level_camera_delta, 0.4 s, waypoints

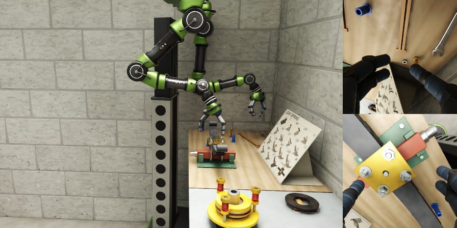R 218 417 1396, -1 100 1, -83 -1 56, 103, tips 0 -61 145, 12 59 147, -12 59 147. L 556 405 1738, -10 95 -31, 97 16 19, 27, tips 0 23 145, 12 -22 146, -12 -21 146. Base. Camera 1435, 0 23 97, 100 -1 0

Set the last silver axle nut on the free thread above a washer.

R499500498500500500501t500500500i500500499m500500499 L529592374517538486501t500500500i500500500m500499500 B500500500
